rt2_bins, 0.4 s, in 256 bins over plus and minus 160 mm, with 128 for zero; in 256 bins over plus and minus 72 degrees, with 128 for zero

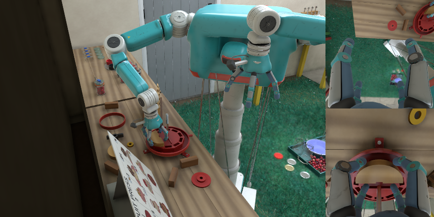R 349 -290 892, -8 8 -99, -100 5 8, 76, tips 0 -45 123, 44 0 123, 0 44 122, -45 0 123. L 480 96 1261, 0 0 -100, 0 -100 0, 126, tips 0 73 123, 73 0 123, 0 -73 123, -73 0 123. Base. Camera 1242 116 1664, -78 -32 -53, -36 93 -3

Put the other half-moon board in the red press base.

0 119 139 135 152 148 130 100 128 128 128 128 128 128 128 128 128 128 128 128 128 128 128 128 128 128 0 128 128 128 128 128 128 128 128 128 128 128 128 128 128 128
